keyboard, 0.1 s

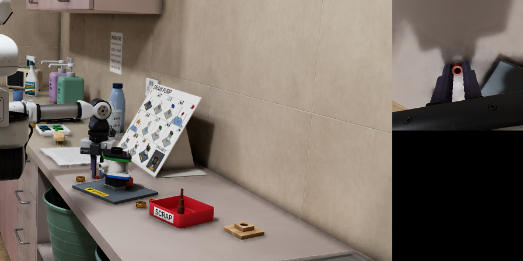R -300 507 1874, 0 100 1, 99 0 -15, 16. Base. Camera 1434, 1 18 98, 100 -6 0

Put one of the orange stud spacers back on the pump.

> r2 x16
